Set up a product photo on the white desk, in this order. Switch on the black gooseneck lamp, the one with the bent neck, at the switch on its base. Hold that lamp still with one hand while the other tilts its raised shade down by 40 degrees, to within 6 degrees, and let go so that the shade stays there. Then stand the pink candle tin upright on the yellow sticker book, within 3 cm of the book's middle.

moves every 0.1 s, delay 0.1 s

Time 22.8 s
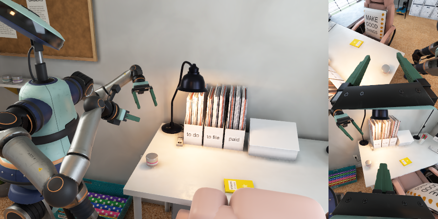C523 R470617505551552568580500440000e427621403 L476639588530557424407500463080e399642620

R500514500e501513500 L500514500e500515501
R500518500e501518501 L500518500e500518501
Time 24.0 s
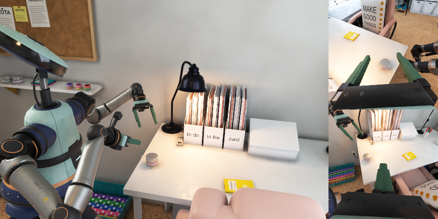C523 R470644505551552568580500440000e427647403 L476666588530557424407500463080e398668620

R500521500e501521501 L500521500e500521500
R500521500e501521501 L500522500e500521500
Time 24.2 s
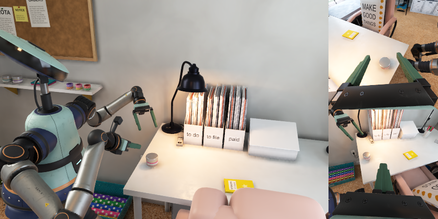C523 R470649505551552568580500440000e427651403 L476671588530557424407500463080e398673620

R500522500e500522501 L500522500e500522500
R500522500e500521500 L500522500e500522500
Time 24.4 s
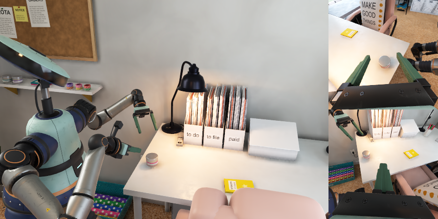C523 R470653505551552568580500440000e427656403 L476676588530557424407500463080e398677620

R500521500e501521501 L500521500e500522500
R500522500e501522501 L500522500e500522500
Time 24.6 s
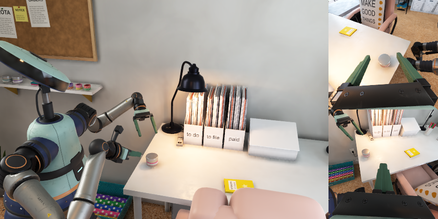C523 R470658505551552568580500440000e427661403 L476680588530557424407500463080e398682620

R500522500e500522501 L500522500e500522500
R500522500e500521500 L500521500e500521500
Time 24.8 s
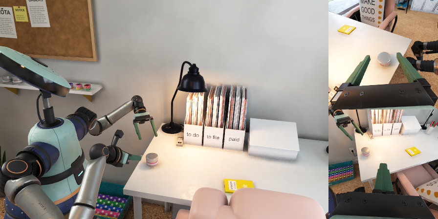C523 R470663505551552568580500440000e427666403 L476685588530557424407500463080e398687620

R500521500e500520500 L500521500e500521500
R500520500e501520501 L500520500e500521500
